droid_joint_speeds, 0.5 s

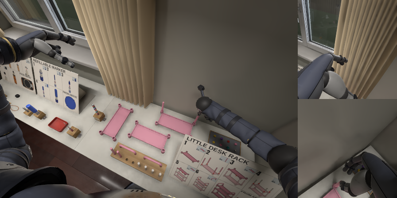R joints 42 29 -68 77 21 -84 130, 574 -232 148, 18 19 -96, 24 -96 -15, 24, tips 16 27 124, 24 66 126, 7 66 125, -10 40 66, -22 39 60. L joints 14 39 34 130 66 -91 55, 462 340 582, 39 -66 -64, -90 -42 -11, 96, tips 15 12 123, 23 -106 124, 6 -106 125, -11 -40 76, -21 -39 79. Torso joints 855. Base. Camera 120 14 847, 59 10 -80, 18 -98 0

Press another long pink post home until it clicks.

[0.01, 0.04, 0.02, 0.11, 0.02, -0.08, 0.00, 0.74, -0.003, 0.001, 0.002, 0.000, 0.000, 0.000, 0.000, 0.000, 0.000, 0.000, 0.000, 0.000, 0.000, 0.000, 0.000, -0.11, -0.05, 0.06, 0.04, 0.02, 0.01, -0.08, 0.18, 0.000, -0.023, 0.002, 0.002, 0.031, 0.003, 0.000, 0.025, 0.000, 0.000, 0.001, -0.006, 0.000, -0.002, -0.012, 0.000, 0.000, 0.000, 0.000]
